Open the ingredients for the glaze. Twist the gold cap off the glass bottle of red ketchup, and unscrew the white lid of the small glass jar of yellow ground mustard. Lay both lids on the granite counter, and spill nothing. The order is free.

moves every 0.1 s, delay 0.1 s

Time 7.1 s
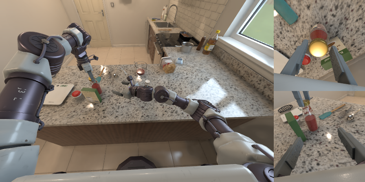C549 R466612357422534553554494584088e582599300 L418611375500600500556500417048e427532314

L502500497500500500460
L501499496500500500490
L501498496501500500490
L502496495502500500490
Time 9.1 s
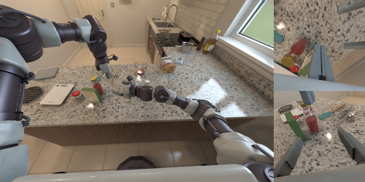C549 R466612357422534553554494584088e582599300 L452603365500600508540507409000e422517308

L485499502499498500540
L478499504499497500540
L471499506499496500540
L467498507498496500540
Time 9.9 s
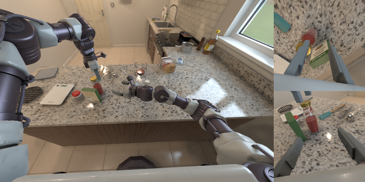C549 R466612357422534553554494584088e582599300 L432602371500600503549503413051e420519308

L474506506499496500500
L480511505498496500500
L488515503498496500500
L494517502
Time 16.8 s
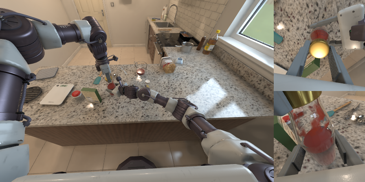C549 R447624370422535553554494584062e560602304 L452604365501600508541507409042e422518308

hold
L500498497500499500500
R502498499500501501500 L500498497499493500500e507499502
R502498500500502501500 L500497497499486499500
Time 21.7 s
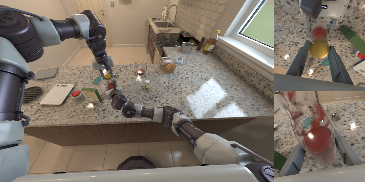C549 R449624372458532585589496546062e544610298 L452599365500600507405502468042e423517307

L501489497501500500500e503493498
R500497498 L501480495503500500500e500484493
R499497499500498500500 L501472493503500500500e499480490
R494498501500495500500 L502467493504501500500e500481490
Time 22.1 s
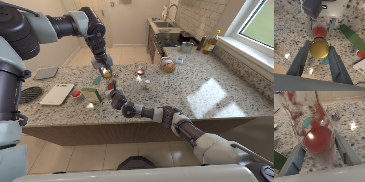C549 R449624372458532585589496546062e544610298 L452596364500600509405503468042e422514305

R488499505500492500500 L502467494503502500500e500483490
R480500508499487500500 L502474495503504500500
R474500510498482500500 L501482496502506501500
R471501511498480500500 L501491498501511502500
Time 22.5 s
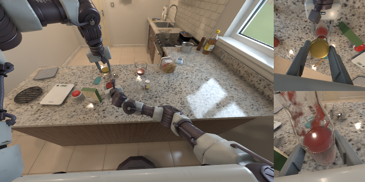C549 R444624374449533580584496555062e544609299 L452584363501599513404505471042e420506301

R471500511498479500500 L501496499500518503500
R471500511497479499500 L501499498500529504500
R471500510497479499500 L501499498500539505500
R474502508498482499500 L501499497500548507500e508493498
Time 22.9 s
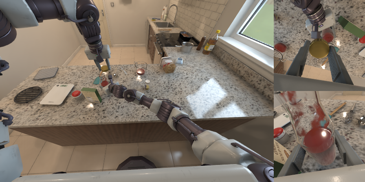C549 R432626379430535562565498576062e539602304 L452582363501599514400501495042e421504300

R479505506499485500500 L502499497501555508500
R487509504499489500500 L502498497501559508500
R494510502499493500524 L502498498501558508500
R499509500 L501499499500559509500e507499502
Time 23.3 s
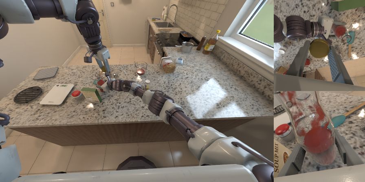C549 R422629382418537544547500588062e527591308 L452582362501599514422492562043e422500298

R501505499 L501499498500559509500
R503505498 L502499499501559508500e504503504
L501499499501559508500
R502499497 L500501499501558508500e503503503
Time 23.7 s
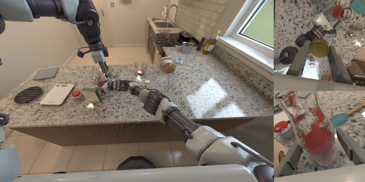C549 R422632383417537542545500589085e522589307 L452582363501599514492486599042e423499298

R504497496 L501500498501559509500e503504504
R511495493 L502500498500558509500
R520491490500500500480 L502499498500559509500e503503503
R530486485 L502499499500558508500e502503503
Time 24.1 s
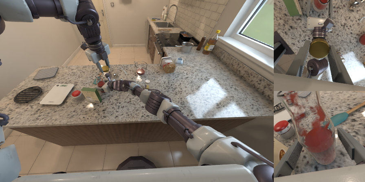C549 R423632382417538542545500589086e526590308 L452582362501599514567489574043e424499297

R538483481 L502499498501559508500
R544483481501502500500e554519496 L501499499501557508500e502503503
R548486483501505500500 L501498498501552507500
R552490488501509501500 L500500498500543506500e501507505
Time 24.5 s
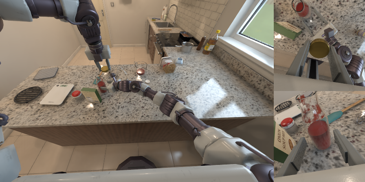C549 R436626376418538543546500589066e546597308 L452582362500599514600499504042e423498297

R555493492500511501500 L500499498500534505500
R558496494501513501500 L502502499500523503500
R561497496501515502500 L504506500500516502500
R562499495501516502500 L508517500499513502500e508513512
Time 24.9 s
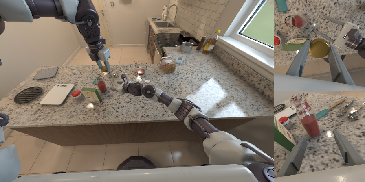C549 R457623373425537555558499581066e567604302 L452582363501599514590505456042e423499298

R560498496501515501500 L513527502498514502500e509523519
R561498496501515501500 L517540503497515502500
R561499497501516501500 L520548505497516502500
R561500495501516501500 L519553504497517502500
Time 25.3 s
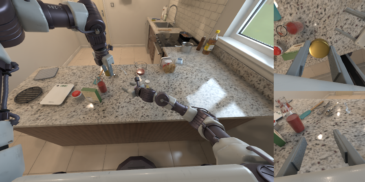C549 R481623371437535570574499567066e584609292 L456593364501599511579506439042e425506304

R562498495502516501500 L517554504497517501500e518541522
R563497495502516501500 L511555502497517501500e515543520
R561499495502516501500 L507556502497517501500e515546518
R553503500501515501500 L504555502497516501500e516545515
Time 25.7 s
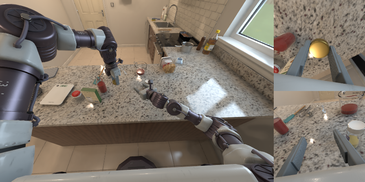C549 R505622369453533582587499550066e597610280 L463614366500600506563504422042e432520311

R543508504501515501500 L503555502497515500500e516548513
R528511508501513500500 L502552502498513500500e517547510
R515512509501510500500 L501547501499509500500
R506508507 L500537499500505500500
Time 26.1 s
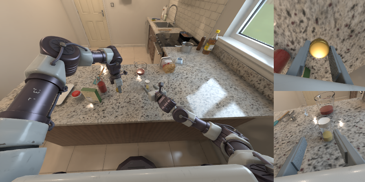C549 R523625370469532590594500533066e602612272 L464636367500600501545501411042e437538317

R501504503501503500500 L499527498500503500514e507528503
L499516498
L500509498
R499499499500500500500
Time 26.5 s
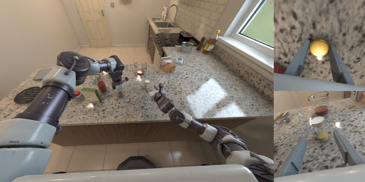C549 R525627372474531591596500528066e599614271 L465649367500600500540500408050e440549317

hold
L499497498
L499494498
L499485499
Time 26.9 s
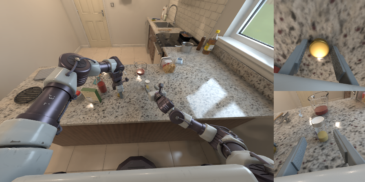C549 R525628372474531591596500528066e599614272 L465649367500600500540500408057e440549318

L500477498500500500508
L502465498501501500500
L505458498501502500500
L513454499503506499500
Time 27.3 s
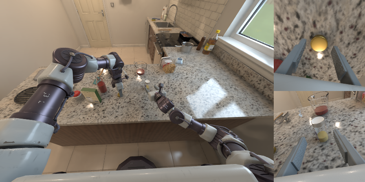C549 R525627372474531591596500528066e599614271 L465641367500600501540501408065e438543317

R500499499 L522454498504510498500
L530455498507513498500
L536456498508515498500
L539457498509517498500
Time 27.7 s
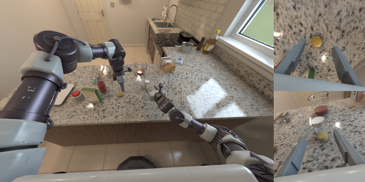C549 R525627372474531591596500528066e599614272 L473623368502600507529506404065e438530315

L540457499509517499500
L540456499509517499500
L540456498509517499500
L539457498509517499500
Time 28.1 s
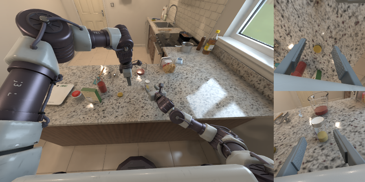C549 R525627372474531591596500528066e599614272 L489606368507598518506518402065e443519312

L536460498509516500500
L530467498508513500500
L522475498506509500500
L511486499503505500500
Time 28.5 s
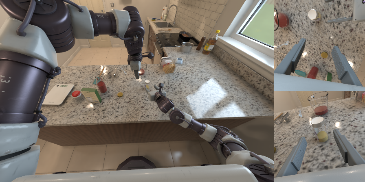C549 R525627372474531591596500528066e599614272 L504591367512595528485529405065e449510308

L504493500
hold
hold
hold
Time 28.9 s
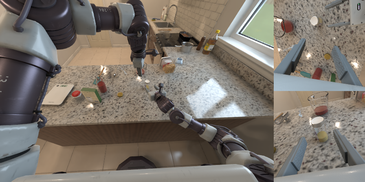C549 R525627372474531591596500528066e599614272 L507587368513595529481532407065e451508307

hold
L499499498
hold
R497500499 L497499498
R497501499
hold
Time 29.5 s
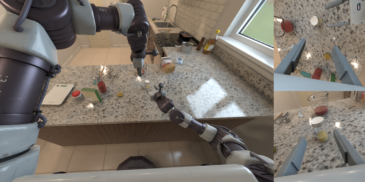C549 R524628372474531591596500528066e599614272 L507587367513595529481532407065e451508307

hold
hold
R498501502 L499499498501502500500
R496504508 L499499498501504501500
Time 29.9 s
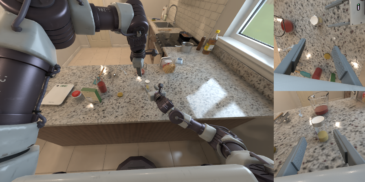C549 R524628373474531591596500528066e598615272 L506587367513595530481532407065e450508307

R493510517 L499499499501508502500
R491516525 L499500499501511504500
R490519530 L498500499502514505500
R491518531 L499500499503517505500
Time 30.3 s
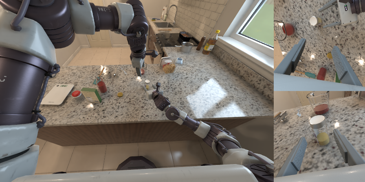C549 R522633381474531591596500528066e594615275 L506587367513595529469532410065e451507307

R492514526 L499499498503518505500
R493509519500500500460 L498499498502517505500
R495505512500500500460 L499498498502517505500
R497502506500500500460 L499499498502517505500
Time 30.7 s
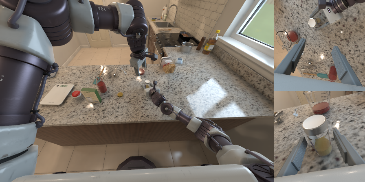C549 R519639391473531591596500528062e587616281 L506587367513595530447532422065e451505306

R498500502500500500460 L499499498502514505500
R499499500500500500460 L499499498502511504500
R499499499500500500460 L499499499501507502500
R500499499500500500490
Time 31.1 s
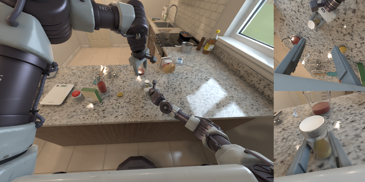C549 R519639392473531591596500528042e585616282 L506587367513595530431530434065e452504305

R499498499500500500490 L499499499500501500500
R499496499500500499490 L499499498
R499491498500499499500
R498485498501498499500
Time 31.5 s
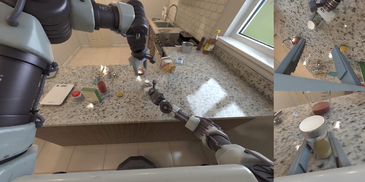C549 R519639392474531591596500528041e585616282 L506587367513595529430530435065e452504305

R496482497502494499500
R493481496503490498500
R492485495503486496500
R489488493504483495500
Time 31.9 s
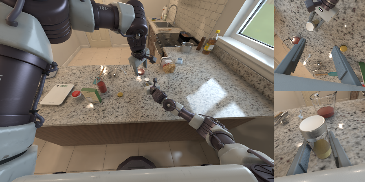C549 R517632391466530589593497537041e589613283 L506587367513595530430530435065e452504305

R488490492504481495500
R488491491504480495500
R489490491504480494500
R489491491504480494500
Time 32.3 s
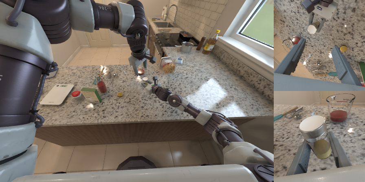C549 R513629388446528579580488559041e596606285 L506587367513595529430530435065e452504305

R489491491504480494500 L499501499501501500500
R489491490504479495500 L499503500501502500500
R490491490504480495500 L500510501501505501500
R491492490504480495500 L501516504501508503500
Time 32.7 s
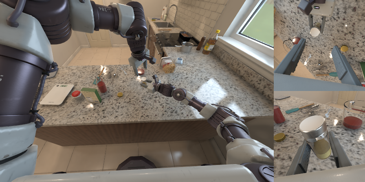C549 R509626385428529564560479577041e599599290 L507588368513594530429530437065e452504305

R490492490505481494500 L502524506502512504500
R491492491504482494500 L503527508502514504500
R492493492503484495500 L502525507502513504500
R494494493503488497500 L501520504502511503500
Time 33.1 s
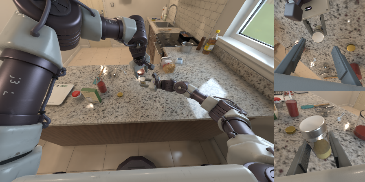C549 R505623382417531546537470588041e599591295 L508598371513595530418527450065e454509307

R496496494502492498500 L501512501501507502500
L500505500501503501500
hold
hold
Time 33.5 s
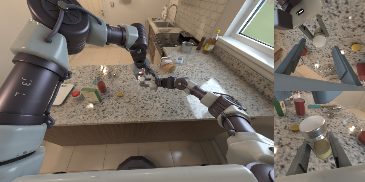C549 R504622380413533538528468591041e598588298 L509602372513595530413525457065e457512308

hold
hold
hold
L498501499500501500500
L499505500500502500500
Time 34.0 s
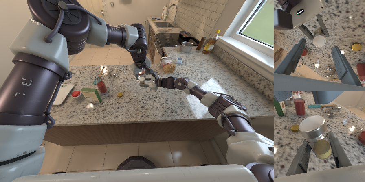C549 R504622380414533538528468591041e598588298 L509602372513595530413525457065e457512308

L499511502500503501500
L500516504501504502500
L500519505501505502500
L501519505501506501460
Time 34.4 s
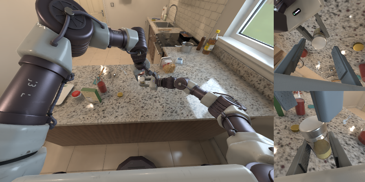C549 R504622380414533538528468591041e598588298 L509606373513595530411524461065e458515310

L500516503501505501460
L500511502501503501460
L500505500501502500460
L500501499500501500460
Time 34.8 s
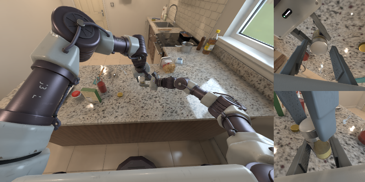C549 R504622380414533538528468591041e598588298 L509613375513595530408523467050e460520311

L498499498500500500460
hold
hold
R499498499 L498499499500499500500
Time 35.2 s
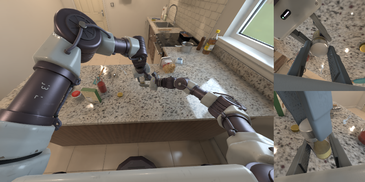C549 R504622380414533538528468591041e598588298 L509614375513595530408523468040e460520311

L498499499499493498500
R500498499501502501500 L499499498498486496500
R500498500501505502500 L499498499497475492500
R500498501502508503500 L499499499496465489500
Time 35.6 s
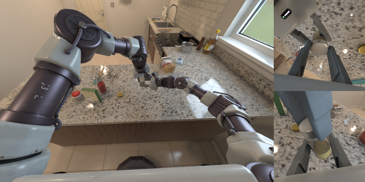C549 R504622380413533536526468591041e598587299 L509614375513595530411524462040e460521311

R500498501502510503500 L498499499494454486500
R500498502502511503500 L498499499493447483500
R500498501502511503500 L498499498492444482500
R500498501502509503500 L498499498493445483500
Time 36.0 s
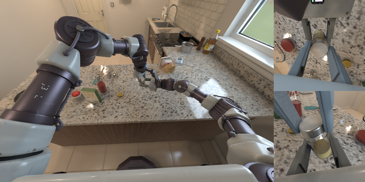C549 R504622381416530546536468587040e599591295 L509613376513595530450532420040e457525313

R500498500501508503500 L498499497493446483500
R501498501501508503500 L499499498493446483500
R501498501501508502500 L499499497492446483500
R501498501501508503500 L499500497492445483500
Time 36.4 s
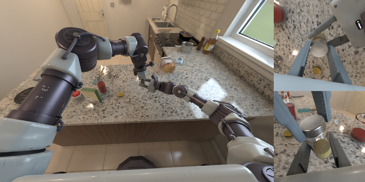C549 R505622381421526556547467582040e600595291 L509613376513594530525526407040e455530315

R501498501501508503500 L498499497493446483500
R501498501501509503500 L498500497493446483500
R500498502501509502500e493514494 L498499497492446483500e503508501
R500498502501509503500 L498499497492446483500e504502500
